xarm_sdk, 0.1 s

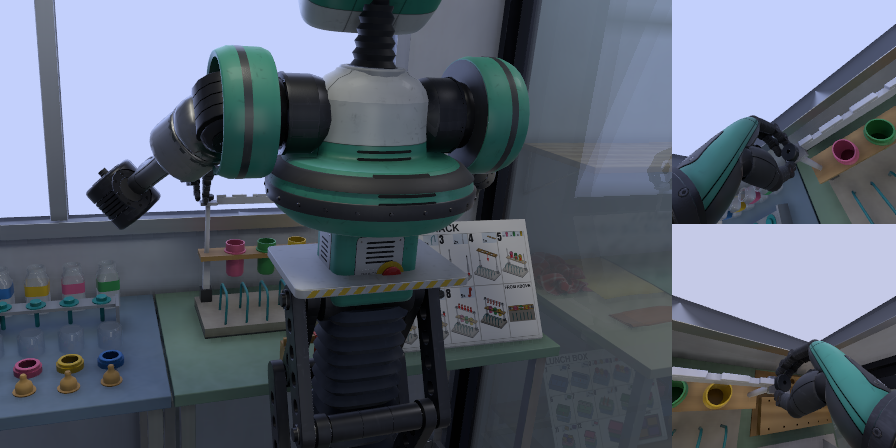R 570 -130 290, 0 -1 -100, 91 -42 1, 20, tips 11 30 123, 24 63 125, 6 66 125, -10 40 61, -21 40 55. L 569 178 287, -1 1 -100, -100 1 1, 18, tips 18 -35 123, 24 -69 125, 4 -66 124, -10 -40 62, -21 -39 56. Base. Camera -944 391 724, 89 -33 -31, -32 -94 6
right.set_servo_cartesian([570.0, -129.6, 289.6, 179.7, 0.3, 65.4])
right.set_gripper_position(175)
right.move_thumb(11.3, 29.9, 123.4)
right.move_index(23.5, 63.3, 124.9)
right.move_middle(6.4, 66.1, 124.8)
right.move_ring(-9.7, 40.1, 60.8)
right.move_little(-21.1, 39.8, 55.2)
left.set_servo_cartesian([569.1, 178.5, 287.1, 179.6, 0.5, -90.5])
left.set_gripper_position(157)
left.move_thumb(17.7, -34.8, 122.6)
left.move_index(24.0, -69.1, 125.3)
left.move_middle(3.5, -66.1, 124.1)
left.move_ring(-9.7, -40.3, 61.9)
left.move_little(-20.6, -39.1, 55.9)
base.move(0.0, 0.0, 0.0)

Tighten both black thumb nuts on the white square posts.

right.set_servo_cartesian([569.9, -126.5, 290.4, 179.7, 0.3, 43.7])
right.set_gripper_position(42)
right.move_thumb(18.4, 39.5, 120.9)
right.move_index(23.0, 58.7, 123.9)
right.move_middle(6.4, 60.7, 122.8)
right.move_ring(-9.7, 40.1, 58.7)
right.move_little(-21.1, 40.4, 53.2)
left.set_servo_cartesian([569.2, 172.9, 288.9, 179.7, -0.5, -112.8])
left.set_gripper_position(0)
left.move_thumb(15.2, -49.9, 117.6)
left.move_index(21.9, -52.6, 120.9)
left.move_middle(5.6, -59.2, 121.3)
left.move_ring(-9.7, -40.3, 58.9)
left.move_little(-20.4, -39.1, 54.7)
base.move(0.1, -0.1, 0.0)
